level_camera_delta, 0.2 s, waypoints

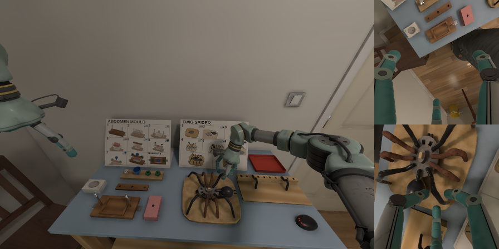R 188 538 429, -24 95 -20, 27 27 93, 34, tips 0 -25 147, 22 12 146, -22 12 147. L -395 234 256, 0 100 0, 100 0 -1, 142, tips 0 82 147, 71 -41 147, -71 -41 147. Base. Camera 630, 0 50 87, 100 0 0

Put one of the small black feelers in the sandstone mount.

R506474499500500500492t500505500i497498500m504498500 L500500500500500500500 B501501500
